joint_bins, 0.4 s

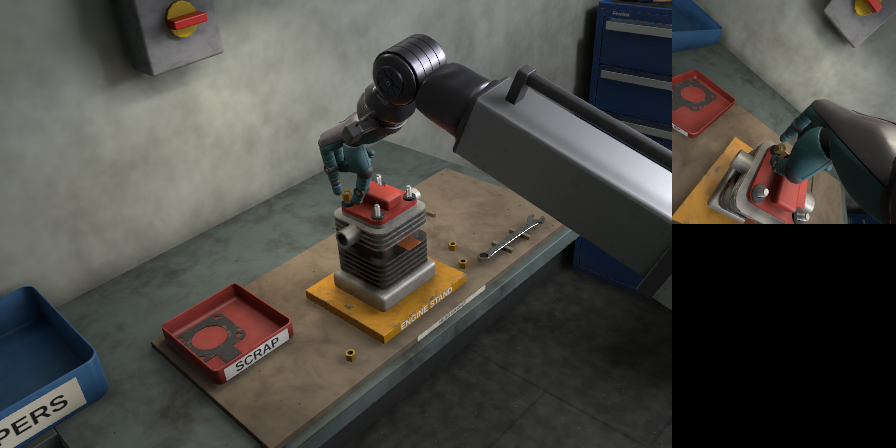R joints -20 112 220 -4 -73 6, 772 260 200, 4 0 -100, 97 24 4, 6, tips 15 30 122, 15 69 123, 7 33 77, -8 29 72, -18 30 63. Torso joints 494. Base. Camera 30 644 658, 77 -37 -52, -49 -86 -11

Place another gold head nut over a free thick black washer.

128 128 128 128 128 128 22 128 128 128 128 126 128 127 129 131 128 129 130 128 128 132 128 128 128 128
